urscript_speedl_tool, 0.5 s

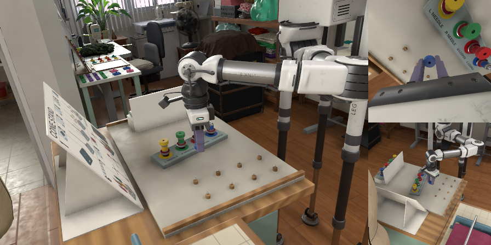R 1 415 708, -1 100 0, -12 0 99, 28. Base. Camera 501, -4 44 90, 99 10 0

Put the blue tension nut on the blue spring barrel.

speedl(in_tool([-0.084, 0.183, -0.031, 0.00, 0.01, -1.20]), a=5)
rq_move(255)
set_base([0.000, 0.000, 0.000])
